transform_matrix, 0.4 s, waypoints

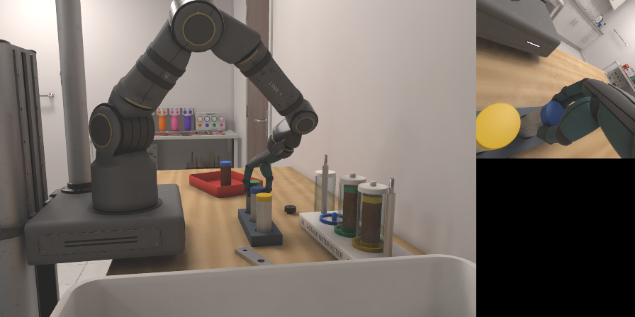R 363 79 95, 0 0 -100, -64 77 0, 31, tips 13 16 105, 20 60 106, 6 59 105. Base. Camera 144 -812 328, 18 97 -16, 98 -19 0
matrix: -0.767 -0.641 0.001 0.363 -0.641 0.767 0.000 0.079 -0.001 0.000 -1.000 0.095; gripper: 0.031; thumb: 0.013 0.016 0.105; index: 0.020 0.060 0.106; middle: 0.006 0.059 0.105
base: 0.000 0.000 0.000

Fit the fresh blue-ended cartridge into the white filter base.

gripper: 0.014; thumb: 0.015 0.045 0.096; index: 0.018 0.045 0.101; middle: 0.005 0.046 0.101
